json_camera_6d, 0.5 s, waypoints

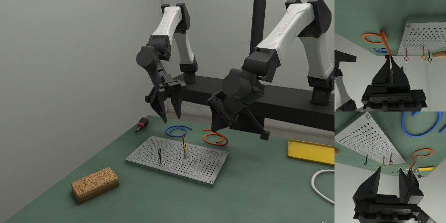R 14 20 815, 41 86 -31, 86 -25 44, 50. L 153 56 784, -62 46 64, -46 46 -76, 4. Camera 1241, -6 -92 -40
{"right": {"position": [0.014, 0.020, 0.815], "rotation": [-0.303, 0.452, 0.839, 0.862, -0.246, 0.443], "gripper": 0.050}, "left": {"position": [0.153, 0.056, 0.784], "rotation": [0.641, 0.764, 0.072, -0.459, 0.457, -0.762], "gripper": 0.004}}

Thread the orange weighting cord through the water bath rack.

{"right": {"position": [0.014, 0.020, 0.815], "rotation": [-0.302, 0.450, 0.840, 0.862, -0.247, 0.442], "gripper": 0.050}, "left": {"position": [0.125, 0.087, 0.733], "rotation": [0.614, 0.754, 0.235, -0.331, 0.516, -0.790], "gripper": 0.000}}
